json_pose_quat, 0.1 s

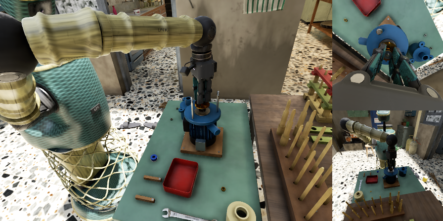R 715 80 234, -1 0 -100, -65 76 0, 19. Camera 891 -493 597, -42 71 -57, 89 43 -13
{"arm": {"position": [0.715, 0.080, 0.234], "rotation": [0.003, 0.347, -0.938, -0.001], "gripper": 0.019}}

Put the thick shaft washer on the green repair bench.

{"arm": {"position": [0.715, 0.080, 0.270], "gripper": 0.011}}
